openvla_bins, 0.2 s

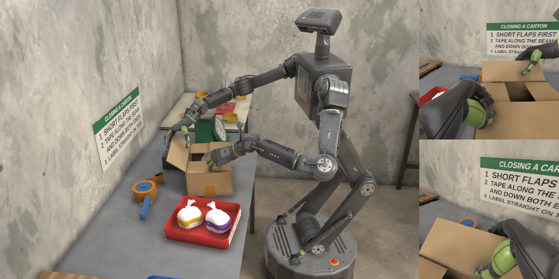R -156 28 1704, -3 99 -10, -100 -3 2, 80, tips 15 -1 124, 21 94 125, 4 94 125, -12 95 122, -27 99 105. L 26 98 1573, -20 47 86, 97 -6 25, 14, tips 15 -33 124, 21 -61 126, 4 -61 125, -12 -61 121, -28 -64 109. Base. Camera 959, -5 -89 -45

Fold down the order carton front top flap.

143 120 123 128 128 128 211 128 128 128 128 128 128 128 128 128 128 128 128 128 128 128 128 128 128 128 128 128 38 128 128 128 128 128 128 128 128 128 128 128 128 128 128 128 128 128 128
